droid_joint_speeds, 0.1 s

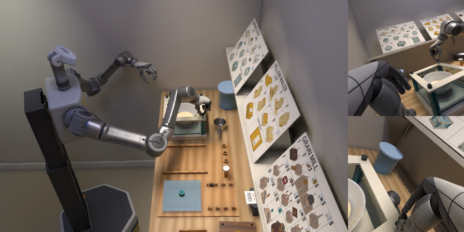R joints 57 36 -40 92 38 -82 42, 780 -166 197, 4 0 -100, 99 14 4, 6, tips 15 32 135, 17 62 136, 7 48 72, -11 45 64. L joints 16 43 7 127 72 -68 13, 588 265 236, 19 -52 -83, -81 40 -44, 40, tips 14 -23 134, 26 -79 135, 7 -79 135, -11 -43 71. Torso joints 773. Base. Camera 139 -1576 1432, 24 74 -63, 93 -35 -6

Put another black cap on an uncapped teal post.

[0.00, 0.00, 0.00, 0.00, 0.00, 0.00, 0.00, 1.00, 0.000, -0.009, 0.009, 0.000, 0.000, 0.000, 0.000, 0.000, 0.000, 0.000, 0.000, 0.000, 0.00, 0.00, 0.00, 0.00, 0.00, 0.00, 0.00, 0.61, 0.000, 0.000, 0.000, 0.000, 0.000, 0.000, 0.000, 0.000, 0.000, 0.000, 0.000, 0.000, 0.000, 0.000, 0.000, 0.00]
